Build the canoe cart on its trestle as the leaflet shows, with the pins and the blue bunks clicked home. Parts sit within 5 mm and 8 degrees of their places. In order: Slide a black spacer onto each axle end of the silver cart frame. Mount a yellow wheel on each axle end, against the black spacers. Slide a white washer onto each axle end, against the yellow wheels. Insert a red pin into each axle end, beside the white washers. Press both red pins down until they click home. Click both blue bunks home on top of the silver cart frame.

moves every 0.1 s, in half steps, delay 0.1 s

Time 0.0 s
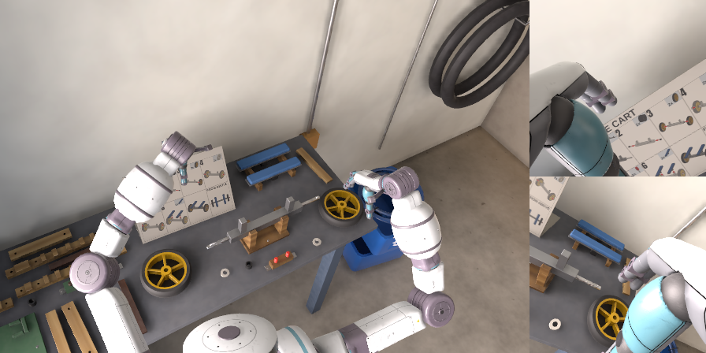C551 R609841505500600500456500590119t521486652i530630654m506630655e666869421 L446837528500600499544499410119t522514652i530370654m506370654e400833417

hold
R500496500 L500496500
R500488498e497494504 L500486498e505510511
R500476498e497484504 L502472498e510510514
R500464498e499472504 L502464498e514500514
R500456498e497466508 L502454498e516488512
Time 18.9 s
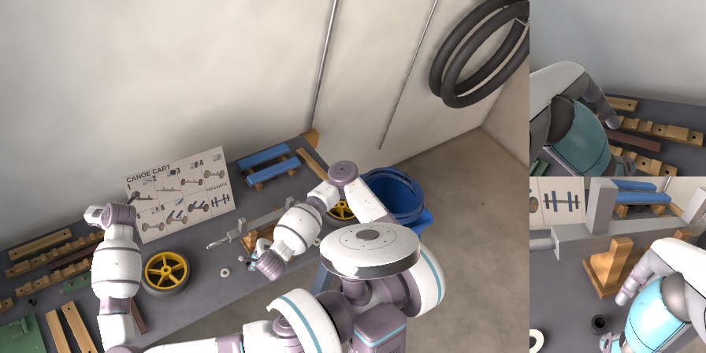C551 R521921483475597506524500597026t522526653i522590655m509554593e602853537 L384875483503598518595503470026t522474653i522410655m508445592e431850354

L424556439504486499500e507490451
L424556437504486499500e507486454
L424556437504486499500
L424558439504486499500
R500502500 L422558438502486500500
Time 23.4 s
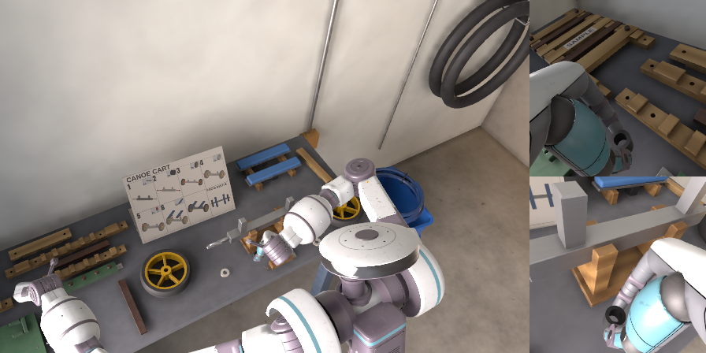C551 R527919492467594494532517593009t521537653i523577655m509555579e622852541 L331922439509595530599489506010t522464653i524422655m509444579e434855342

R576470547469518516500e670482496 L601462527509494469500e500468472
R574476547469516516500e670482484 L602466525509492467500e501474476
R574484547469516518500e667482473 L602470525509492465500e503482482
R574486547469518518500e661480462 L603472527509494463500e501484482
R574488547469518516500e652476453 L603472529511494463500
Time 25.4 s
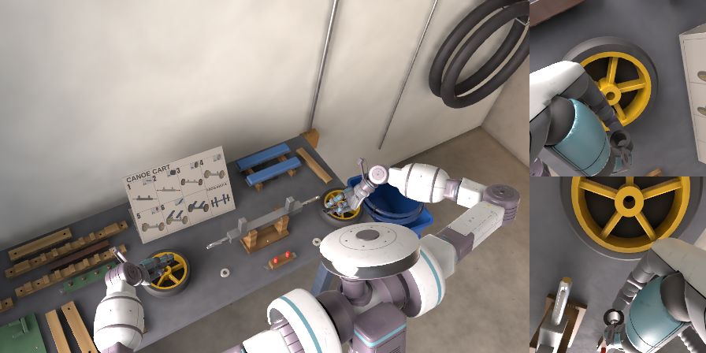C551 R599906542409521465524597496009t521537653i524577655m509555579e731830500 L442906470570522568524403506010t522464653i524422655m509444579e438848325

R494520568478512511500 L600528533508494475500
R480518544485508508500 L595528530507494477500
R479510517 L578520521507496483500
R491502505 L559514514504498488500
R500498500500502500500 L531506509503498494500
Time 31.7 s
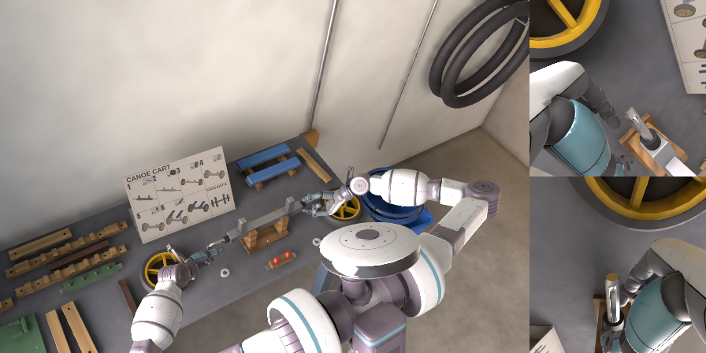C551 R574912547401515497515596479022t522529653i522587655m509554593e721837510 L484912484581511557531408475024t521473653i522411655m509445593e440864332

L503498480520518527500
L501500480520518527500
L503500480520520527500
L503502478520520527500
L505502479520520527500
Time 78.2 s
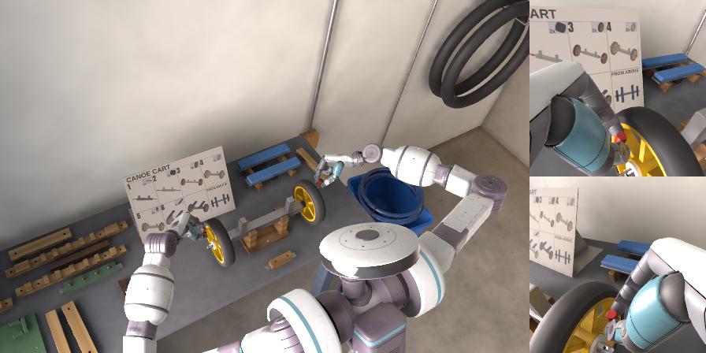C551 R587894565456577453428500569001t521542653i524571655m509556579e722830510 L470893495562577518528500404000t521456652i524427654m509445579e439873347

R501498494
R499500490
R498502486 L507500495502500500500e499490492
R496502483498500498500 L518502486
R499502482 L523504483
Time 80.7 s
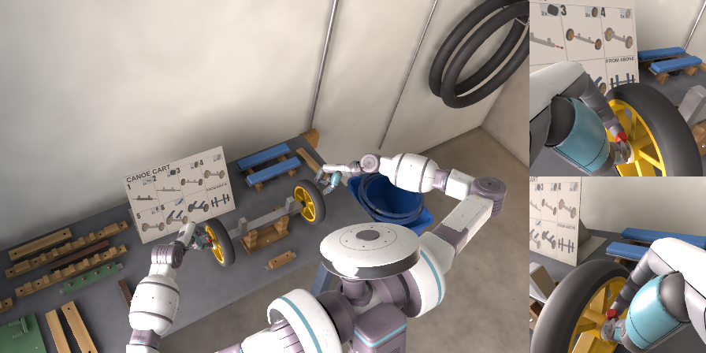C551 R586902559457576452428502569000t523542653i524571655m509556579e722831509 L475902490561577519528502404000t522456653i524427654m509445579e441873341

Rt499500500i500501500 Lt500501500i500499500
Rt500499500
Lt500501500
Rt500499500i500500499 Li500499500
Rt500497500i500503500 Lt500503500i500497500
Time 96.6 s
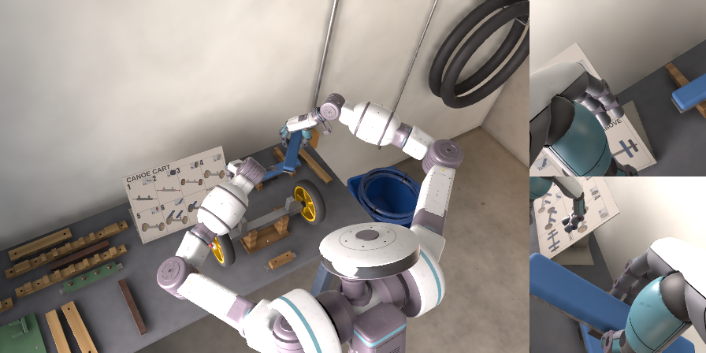C551 R558865591500600501401500516041t521528653i533589654m509589654e683816536 L503892554500600500552500415068t521486653i534397655m509398654e457870436

R552432451498460500500e533488484 L570530591
R552430447498460500500 L570532589
R550428445498460498500 L568532587
R551422443498460498500 L568528589e581490570
R553422443498462498500 L570530591e583486568
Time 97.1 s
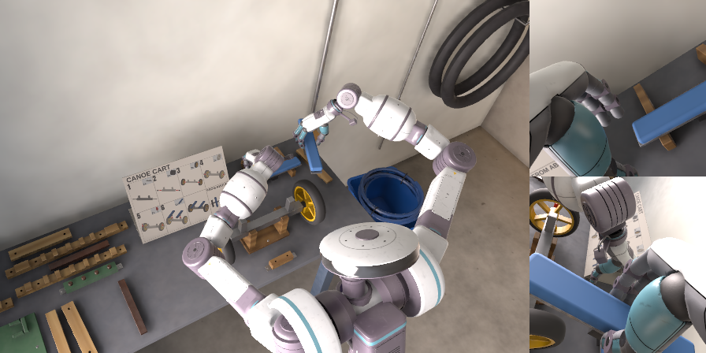C551 R571847578500600502402500480041t521528653i533589654m509589654e691814532 L520900577500600499552499415068t521486653i534397655m509398654e475871455

R555422441498462500500 L568532589e588484565
R553424443496466499500 L567534584e590488559
R548426448496470497500 L561526580502500500500e583472556
R538442457498478498500 L551522564e562460547
R527454469498484498500 L536516548e542458534
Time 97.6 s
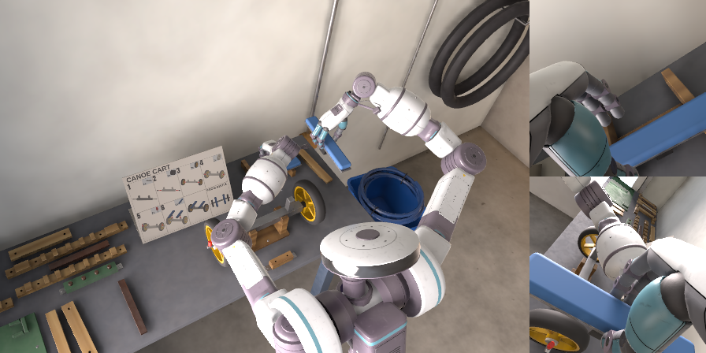C551 R584829563500600501412500452041t521528653i533589654m509589654e697810528 L537908599500600498552498415068t521486653i534397655m509398654e498866472

R515474482 L516508527e520474517
hold
hold
hold
hold
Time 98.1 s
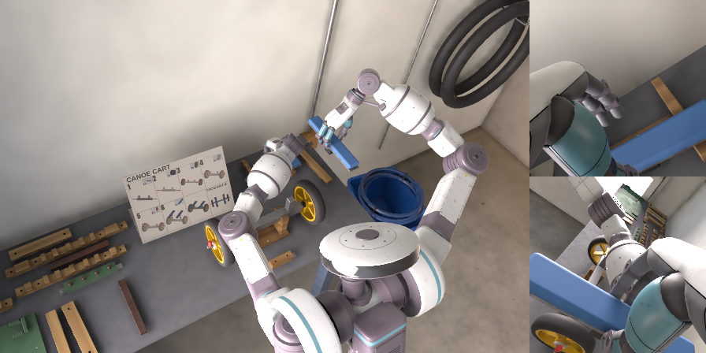C551 R587824560500600500415500448041t521528653i533589654m509589654e698808527 L540910604500600499552499415068t521486653i534397655m509398654e504860477

hold
L504498501
hold
hold
hold
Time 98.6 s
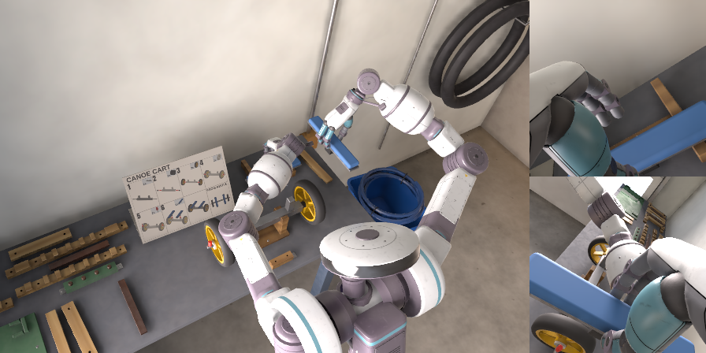C551 R587824560500600500414500448041t521528653i533589654m509589654e698808527 L541910604500600499552500415068t521486653i534397655m509398654e504860477

L500526498e494494499
L498554498e490486501
L496564497e490486501
L496552499t500498500i500502500m500502500e494490501
L498538500t500495500i500505500m500505500e498498500
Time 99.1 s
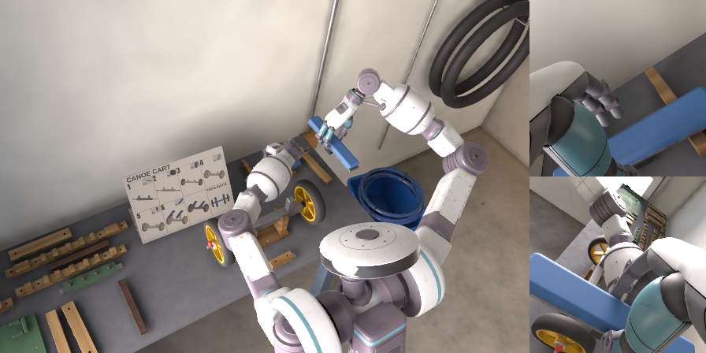C551 R587824560500600500414500448041t521528653i533589654m509589654e698808527 L541920603500600500552500415068t521486653i534398655m509398654e503858477

L500526498500500500500t500492500i500508500m500508500
L500512498t500490500i500510500m500510500
Lt500489500i500511500m500511500
Lt500490500i500511500m500511500
L500500500t500503500i500501500m501500500
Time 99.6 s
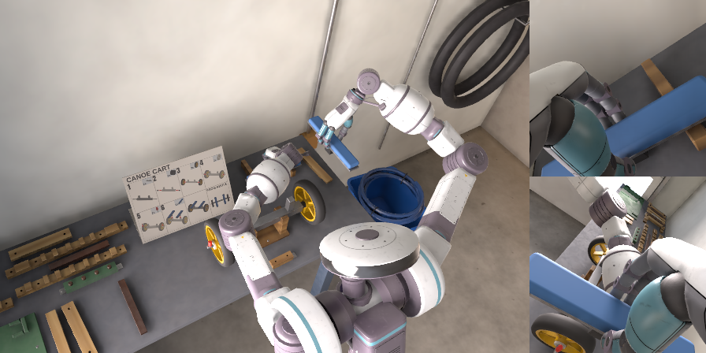C551 R587824560500600500414500448041t521528653i533589654m509589654e698808528 L541924603500600499552500415045t522475654i534410655m509410655e503858477

Lt501486497i499507498m500506497
Lt503467491i498514496m499514495
Lt504455484i498521494m499520492
Lt504457485
Lt504456484i498523493m499522492
hold
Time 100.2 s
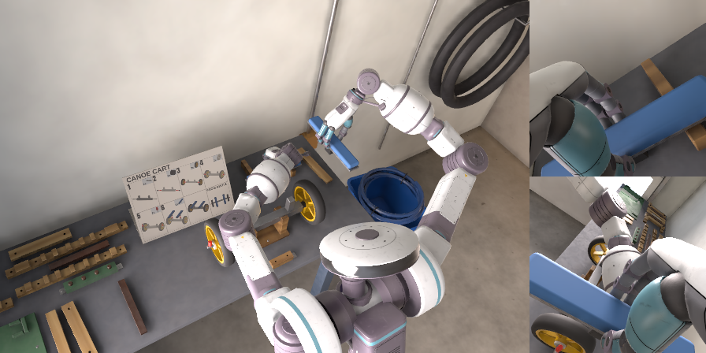C551 R587824560500600500414500448041t521528653i533589654m509589654e698808528 L541925603500600499552500415041t522473653i534412654m509411654e503858477

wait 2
Lt504458486i497522494m498522493
Lt504459486m498521493
Lt504460487i497521495
L498498500t504462488i498520495m499520493
Lt504463488m500519493
Lt504464489i498520495m500518494
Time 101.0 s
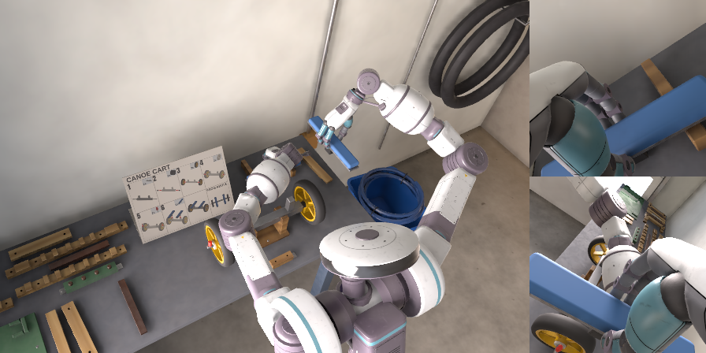C551 R587824560500600500414500448041t521528653i533589654m509589654e698808528 L541924603500600499552500415041t521473653i533412655m508411654e503858477

L500492498t504465489i498519495
L502480498
L502458498500506500500
L501434496500512500500e472456500
L491416480500520500500e443448488
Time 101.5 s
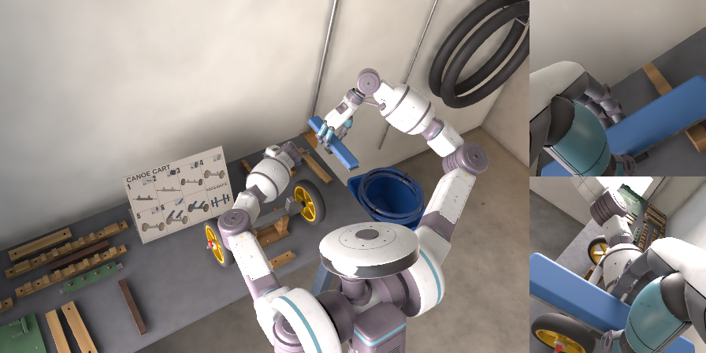C551 R587824561500600500414500448041t521528653i533589654m509589654e698808528 L541921603500600499551500414042t522473653i533412655m509411654e502857477

R500498498 L482408455500530500500e411452469
L471418431500538500500e392468448
L465428422498540500500e392474438
L463434420498542498500t503464489e400476435
L467444421498542498500e408482434
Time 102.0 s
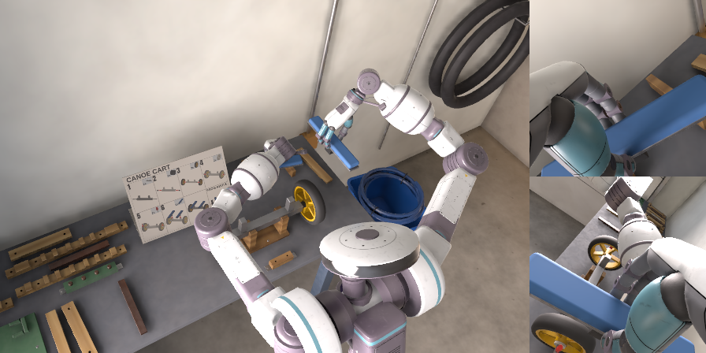C551 R587824560500600500414500448041t521528653i533589654m509589654e698808527 L536900592498600501526501404042t522473653i533412655m509411654e480846468

R493510495 L466446424498542498500e418480436
R476532484 L468450427496542497500e426480437
R457554474500498500500 L466450428496542497500e434480438
R442572465 L464452428498542498500e440482439
R435580460 L464452430498540498500
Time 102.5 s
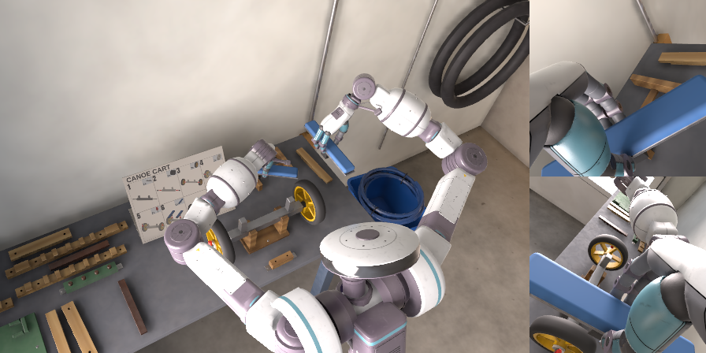C551 R582831558500600500415500448041t521528653i533589654m509589654e697810528 L527887572499600500489500401042t522473653i534412655m509411654e459842451

R433586458 L464456428498540500500
R433586458500500502500e473520516 L466460426498542500500
R433586458e471516516 L467462422498542498500
R435582458 L467466419498542498500
R437578461 L466468414498542500500
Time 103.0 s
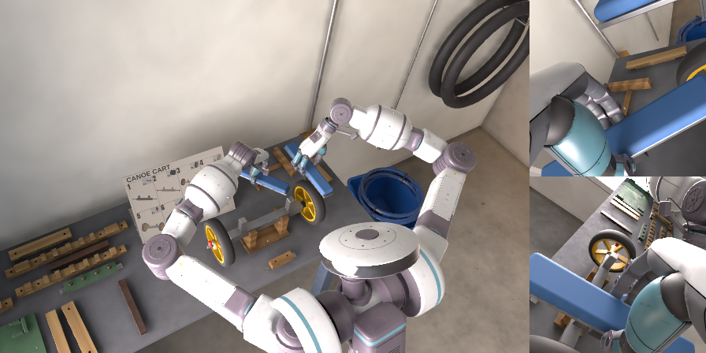C551 R565853547500600500415500448041t521528653i533589654m509589654e691815532 L518876554499600501455501411042t522473653i533412655m509411654e446839435

R446568466 L467478408496542499500
R457554474 L468482402496542499500e465500432
R474534482 L470486399498540498500e466500426
L470486397498538498500
R499500496 L475490406496532499500
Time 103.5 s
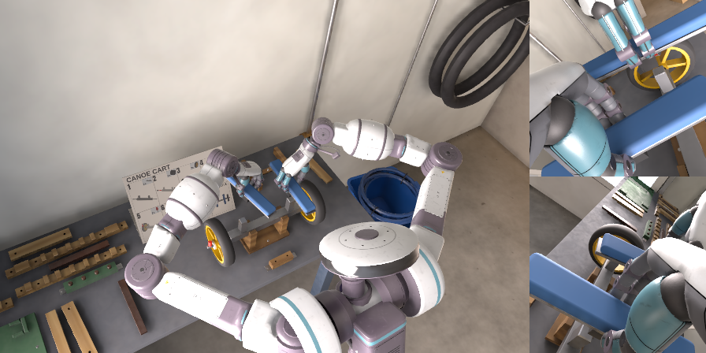C551 R553869540500600500415500447041t521528653i533589654m509589654e683820536 L510871530499600502426500433042t522473653i533412655m509411654e437839417

L481494424496524499500
L489498452496514499500
L495498479498506500500
R500498502 L499500496498502500500
hold
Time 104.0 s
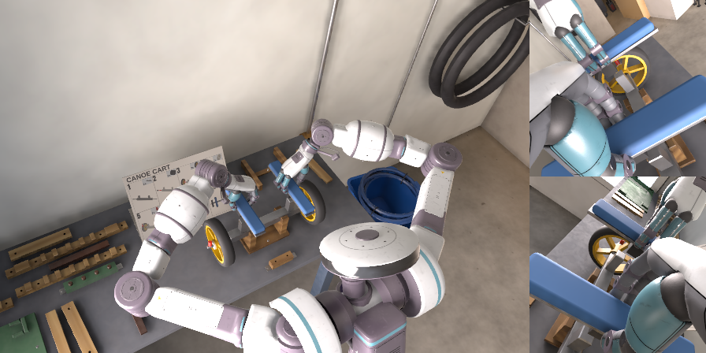C551 R552869539500600500415500448041t521528653i533589654m509589654e683820536 L505869514500600501415500448042t522473653i533412655m509411654e433840405

hold
hold
hold
L502498498
hold
hold
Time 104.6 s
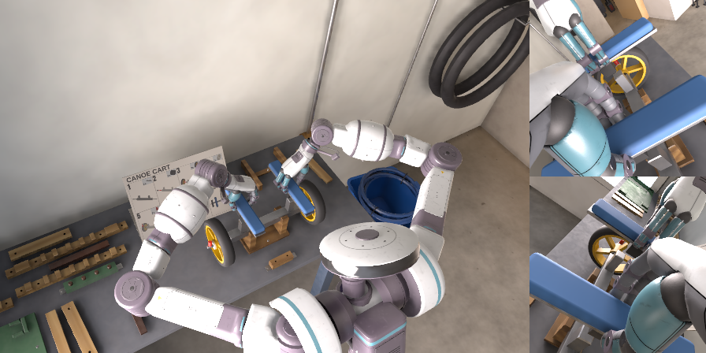C551 R552869539500600500415500448041t521528653i533589654m509589654e683820536 L505869514500600500415500448042t522473653i533412655m509411654e433840406

L500498498
hold
L501498496
L508504489500500502500t502464489
R500500498 L513508480499502504500
R509506495498500500500 L513512482
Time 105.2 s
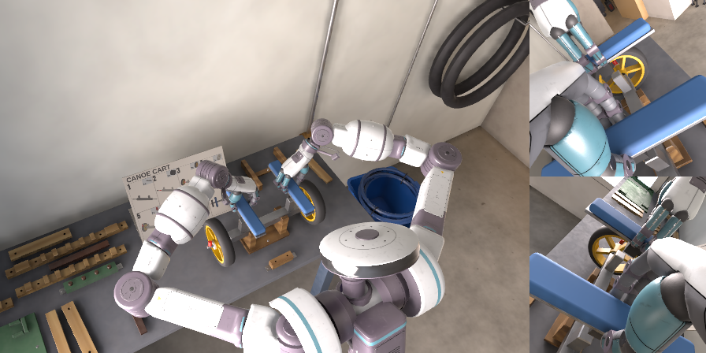C551 R552869539500600500415500448041t521528653i533589654m509589654e683820536 L506870512499600500415499448042t522473653i533412655m509411654e433840405

R515514492498502500500 L506514489
R513518494e515500494 L503516496
R507518497 L500516498e499502494
R500516500 L500514500e499500496
R498516500 L498512500
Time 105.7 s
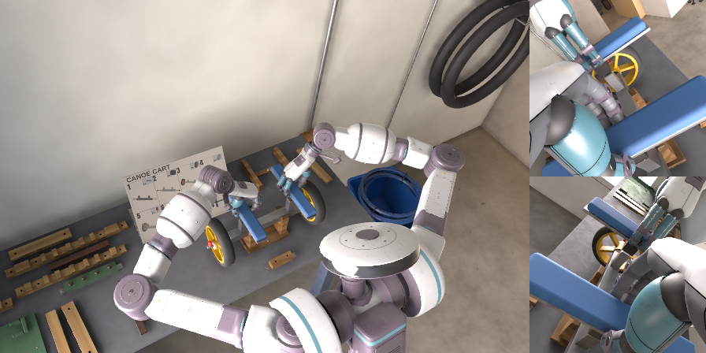C551 R555873538500600499414500448041t521528653i533589654m509589654e685821535 L508874510498600500414498449042t522473653i533412655m509411654e432842404

R500518500 L500516498
R500514500 L500514500
hold
R500504498
hold
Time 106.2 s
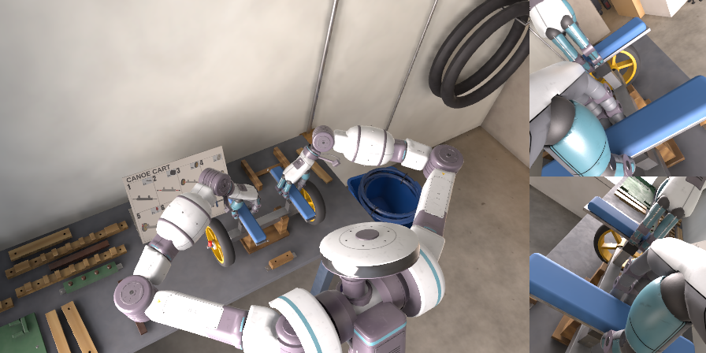C551 R555877538500600499414500448041t521528653i533589654m509589654e685822535 L508877510498600500414498449042t522473653i533412655m509411654e432843403

hold
R500508500 L500510498
R500518500 L500520498
R500526500 L500528500
R500526500 L500526500
R500526500i498477494m500479493 L500526500
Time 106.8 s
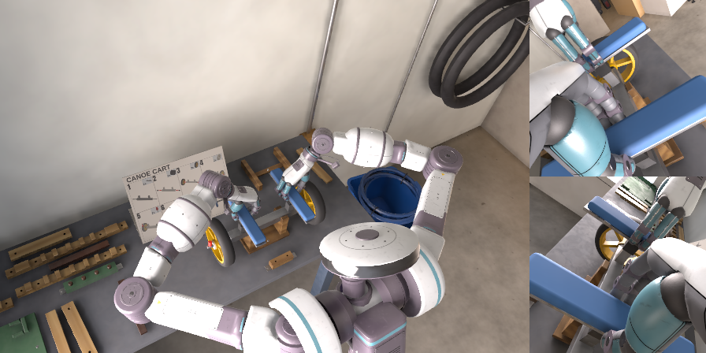C551 R555880538500600499414500448041t521528653i533589654m509589654e685824535 L508881510498600500414498449042t522473653i533412655m509411654e432845402

R500524498 L500522500
R500520498 L500518500
R500520498 L500520500
R500526500 L500526500
R500530502 L500530502t504462488i499520495m499520493
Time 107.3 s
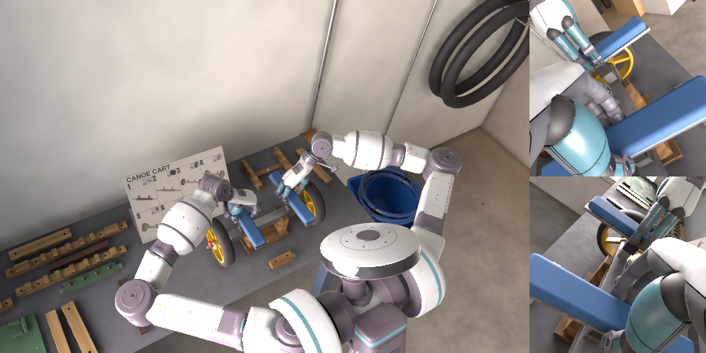C551 R555884538500600500414500448041t521527653i534589654m510589654e685826535 L508885510498600501414499448041t521473653i533412654m509411654e433847402

Lt504460487i498521494
Lt505457485i498522494m499521493
Lt505455485
hold
R500526502 L498524500m499521493
R500512502 L498514500e499496496
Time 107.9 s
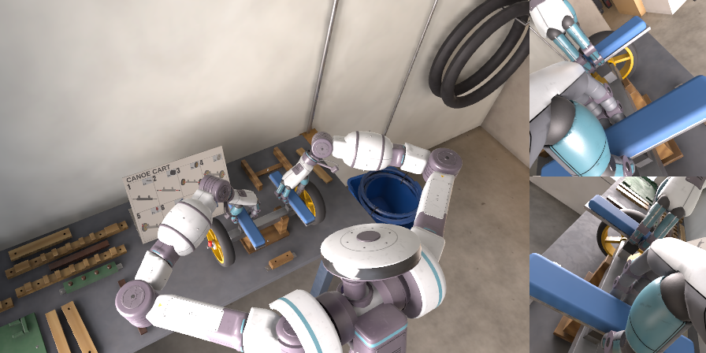C551 R555885538500600500414500449041t520527653i534588654m510589654e685826535 L508885510498600501415499448041t521474653i534413654m509413653e433847402

R500502500t504533490i498483496m499483495 L498502500t504465490i498517496m499516495
R500500500t501511498i499494499m499494499 L498500500t501488498i499506499m500506499
Rt500499500i499500500m500499500 Lt500501500i500500499m500501500
Ri500501500m500501500 Li500499500m500500499
Lm500500499
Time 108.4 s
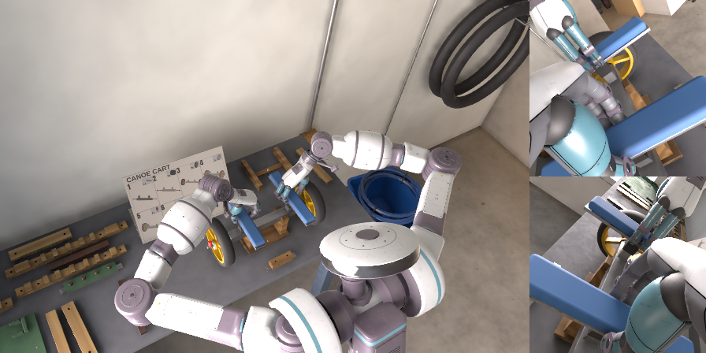C551 R555884538500600499414500448044t520525653i533590654m509590655e685826535 L508885510498600500414499448045t521476653i534411654m509411654e433846402

Rt500500499i500501500m500501500 Lt500500499m500500499
Rt500498500i500502500m500502500 L500502500t500502500i500498500m500498500
Rt500493500i500507500m500507500 Lt500507500i500494500m500493501
R500500500t501491501i500509500m500509500 Lt500508500i500489500m500490501
Rt501494501i500506500m500505500 Lt500504500i500493500m500493500
Rt501498500i500501500m500501500 Li500497500m500498500
